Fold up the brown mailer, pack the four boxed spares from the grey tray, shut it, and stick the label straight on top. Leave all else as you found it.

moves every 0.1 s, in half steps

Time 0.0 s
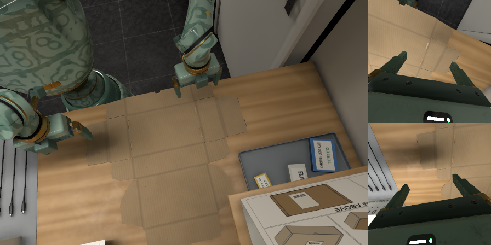C570 R411646288500600501594500533110e341581272 L499658333500600500594500533110e499605406

hold
R500492500e502480504 L500492502e500488500
R500478502e503448512 L500480502e502466502
R498466502e503432518 L498468502e502450502
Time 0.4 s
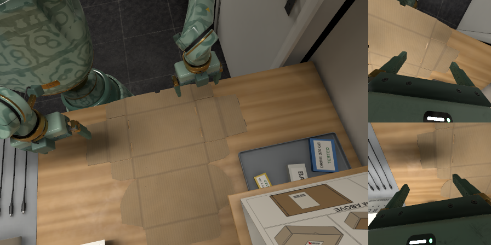C570 R411643288500600501594500533110e341576273 L499656333500600500594500533110e499601406

R498468502e503436518 L498468502e502448500
R498480500e503456514 L500480500e502464498
R500496498e502482506 Le500488498
hold
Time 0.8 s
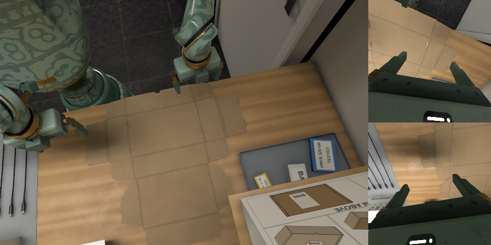C570 R411639288500600501594500533110e342566276 L499652333500600500594500534110e500594406

hold
hold
hold
hold
L500502498498502500500
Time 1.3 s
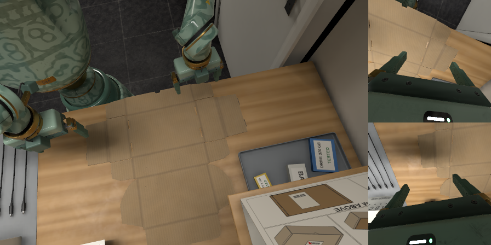C570 R411639288500600501594500533110e342566276 L499652333500600500594500533110e500594406

L502510496494502500500
L504516494492504499500e491540509
L505524490490506499500e489550509
L501530482486508499500e485560509
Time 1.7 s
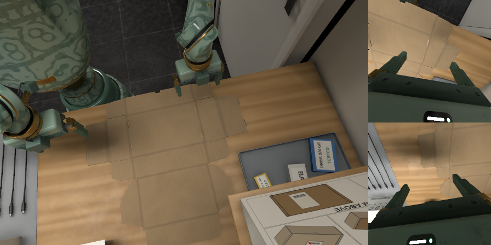C570 R411639288500600501594500533110e342566276 L500656332500600494595501530110e498601408

L496536474482512499500e478578504
L491542463480514499500e470592496
L480546450478516498500e463600485
L469544433476520496500e454606470
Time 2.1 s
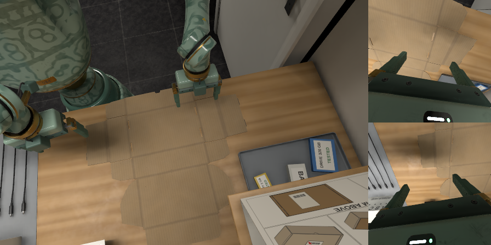C570 R411639288500600501594500533110e342566276 L498665324499598480598505520110e492620407

L454540416474524494500e445608454
R498500500 L439532401472526494500e438604439
L426518388471528492500e429596425
L419504380471526492500e422586412
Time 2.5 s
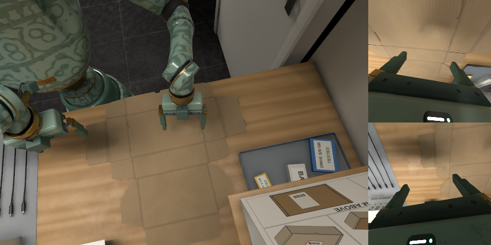C570 R411639288500600501594500533110e342566276 L486673303498593462600502499110e479642393

L413492377473522492500e419572402
L411482379477516492500e413558397
L414476391480510497500e411540401
L417476402486504499500e409528405
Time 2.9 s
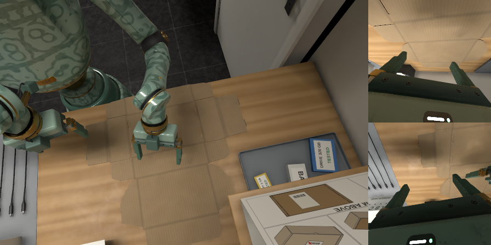C570 R411639288500600501594500533110e342566276 L467670277496585448599497486110e461654371

L422476414490500501500e412516413
L425474426494498504500e417506424
L430476441496498504500e427498434
L435476451498498504500e436494445
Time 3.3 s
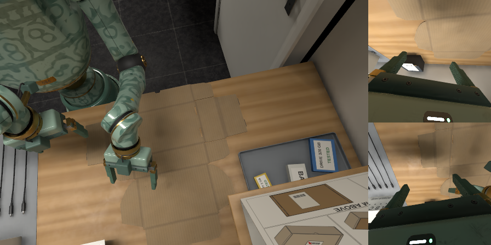C570 R411639288500600501594500533110e342566276 L451666261494583444599498487110e444656354

L445478460498498504500e447490456
L458480471e458490467
L469486482e472492478
L483492491e485496489
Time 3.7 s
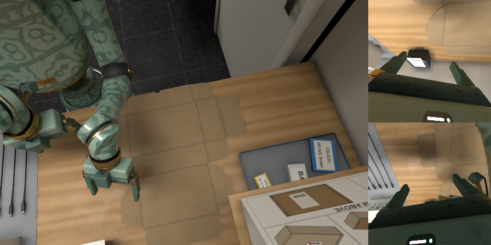C570 R411639288500600501594500533110e341566276 L441662254493582443599500487110e434654346

L494496498
hold
hold
hold
B497502503
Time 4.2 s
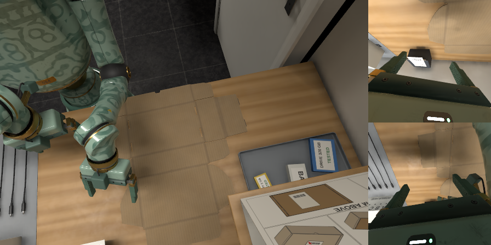C570 R411639288500600501594500533110e341566276 L441661253493582443599500487110e434654346

B490506511
B481511522
B472515533
B465519541
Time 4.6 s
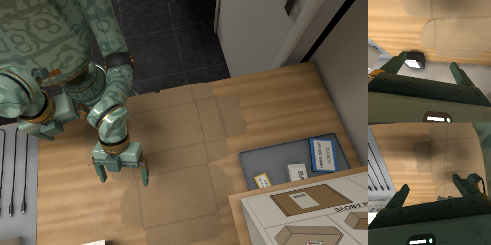C570 R418639300500600501592500539110e349566283 L450661267497582443600500494110e437654359

B459522547
B457523549
B456523550
B457522549
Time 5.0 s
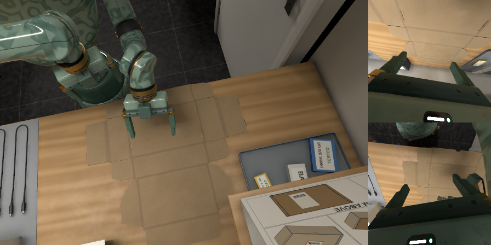C570 R432639330500600501585500552110e366566304 L468661302505582443600500508110e442654391

B463520543
B468517537
B477513527
B487508515
